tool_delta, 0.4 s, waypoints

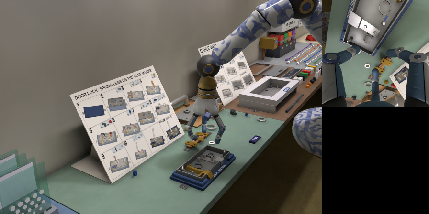R 140 533 1086, -2 100 2, -82 -3 57, 64, tips 0 -48 146, 32 18 139, -30 17 136. Base. Camera 1426, -1 36 93, 100 2 0

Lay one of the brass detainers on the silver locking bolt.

R480532506501500593482t500517490i494497494m505498495 B500500500
